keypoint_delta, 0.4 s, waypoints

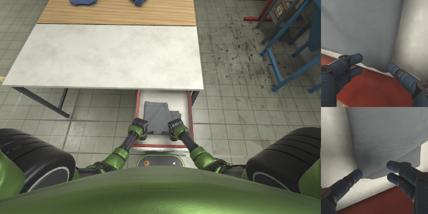R 90 1030 263, 1 91 41, 2 -41 91, 41, tips 0 -29 145, 12 28 146, -12 29 146. L -116 1030 268, 2 91 41, -3 41 -91, 40, tips 0 29 146, 12 -28 147, -12 -28 147. Base. Head 0 66. Camera 1755, 0 91 41, 100 0 0

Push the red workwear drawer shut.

R500464499t500501500i500500500m500499500 L500465500500502496501498504t500500500i500500500m500499500 B500500500 E501500
